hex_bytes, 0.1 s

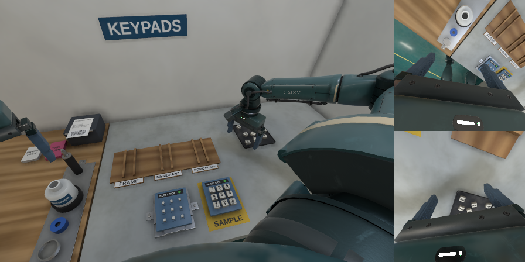R 174 467 482, 0 100 0, -68 0 74, 110. L -338 266 188, 0 100 0, 78 0 62, 110. Base. Head -39 42. Camera 540, 0 67 74, 100 0 0

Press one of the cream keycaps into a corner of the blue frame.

69F83980881680A918001800800800800800800000800800800800800
